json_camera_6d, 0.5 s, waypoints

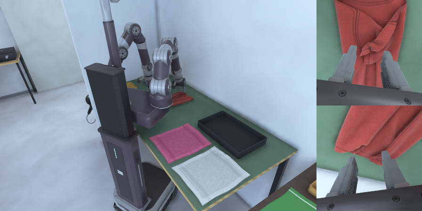R 186 -126 1622, 24 59 77, -92 -11 38, 43. L -55 -95 1555, 11 85 51, -27 -47 84, 43. Base. Camera 1629, -7 -85 -52
{"right": {"position": [0.186, -0.126, 1.622], "rotation": [-0.313, 0.796, -0.518, -0.918, -0.113, 0.380], "gripper": 0.043}, "left": {"position": [-0.055, -0.095, 1.555], "rotation": [-0.955, 0.236, -0.177, -0.272, -0.470, 0.840], "gripper": 0.043}, "base": [0.000, 0.000, 0.000]}

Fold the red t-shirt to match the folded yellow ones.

{"right": {"position": [0.120, -0.075, 1.553], "rotation": [0.193, 0.737, -0.648, -0.979, 0.185, -0.081], "gripper": 0.043}, "left": {"position": [-0.066, -0.072, 1.544], "rotation": [-0.978, 0.106, 0.181, 0.105, -0.503, 0.858], "gripper": 0.043}, "base": [0.000, 0.000, 0.000]}
